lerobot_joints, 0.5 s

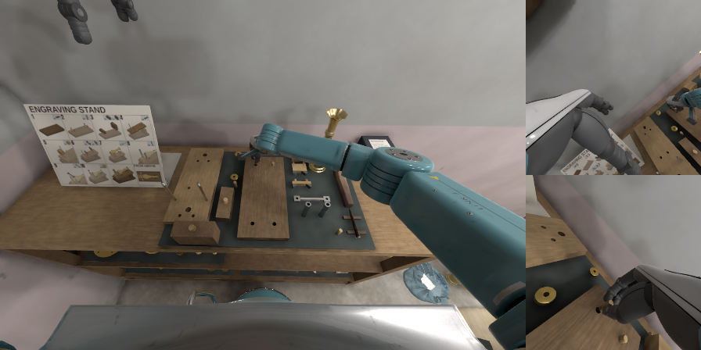R joints 73 7 -86 67 35 -56 61, 599 26 80, 5 5 -100, 97 23 6, 3, tips 15 38 124, 24 57 125, 6 55 125. L joints 114 42 -55 103 81 -115 55, 450 217 520, 0 0 -100, -100 0 0, 96, tips 15 12 123, 21 -106 124, 4 -106 125. Torso joints 351. Base. Head 0 52. Camera 128 0 580, 61 0 -79, 0 -100 0
{"right_j1.pos": 72.6, "right_j2.pos": 7.0, "right_j3.pos": -85.9, "right_j4.pos": 67.2, "right_j5.pos": 34.8, "right_j6.pos": -56.3, "right_j7.pos": 60.6, "right_grip.pos": 3, "right_thumb_x.pos": 14.8, "right_thumb_y.pos": 37.7, "right_thumb_z.pos": 124.2, "right_index_x.pos": 24.3, "right_index_y.pos": 56.8, "right_index_z.pos": 125.5, "right_middle_x.pos": 6.3, "right_middle_y.pos": 54.7, "right_middle_z.pos": 125.1, "left_j1.pos": 114.1, "left_j2.pos": 41.7, "left_j3.pos": -55.0, "left_j4.pos": 102.6, "left_j5.pos": 80.8, "left_j6.pos": -114.5, "left_j7.pos": 54.6, "left_grip.pos": 100, "left_thumb_x.pos": 15.2, "left_thumb_y.pos": 12.0, "left_thumb_z.pos": 123.1, "left_index_x.pos": 21.2, "left_index_y.pos": -105.7, "left_index_z.pos": 124.2, "left_middle_x.pos": 4.1, "left_middle_y.pos": -106.2, "left_middle_z.pos": 125.3, "t1.pos": 350.8, "forward.pos": 0.0, "left.pos": 0.0, "turn_left.pos": 0.0, "pan.pos": 0.0, "tilt.pos": 52.1}

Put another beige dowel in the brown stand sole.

{"right_j1.pos": 72.3, "right_j2.pos": 6.4, "right_j3.pos": -86.2, "right_j4.pos": 66.4, "right_j5.pos": 34.4, "right_j6.pos": -56.3, "right_j7.pos": 60.6, "right_grip.pos": 0, "right_thumb_x.pos": 15.8, "right_thumb_y.pos": 44.4, "right_thumb_z.pos": 122.4, "right_index_x.pos": 23.1, "right_index_y.pos": 52.1, "right_index_z.pos": 123.8, "right_middle_x.pos": 6.2, "right_middle_y.pos": 52.9, "right_middle_z.pos": 124.3, "left_j1.pos": 114.1, "left_j2.pos": 41.7, "left_j3.pos": -55.0, "left_j4.pos": 102.6, "left_j5.pos": 80.8, "left_j6.pos": -114.5, "left_j7.pos": 54.6, "left_grip.pos": 100, "left_thumb_x.pos": 15.2, "left_thumb_y.pos": 12.0, "left_thumb_z.pos": 123.1, "left_index_x.pos": 21.2, "left_index_y.pos": -105.7, "left_index_z.pos": 124.2, "left_middle_x.pos": 4.1, "left_middle_y.pos": -106.2, "left_middle_z.pos": 125.3, "t1.pos": 350.8, "forward.pos": -0.1, "left.pos": 0.0, "turn_left.pos": 0.0, "pan.pos": -0.1, "tilt.pos": 52.1}
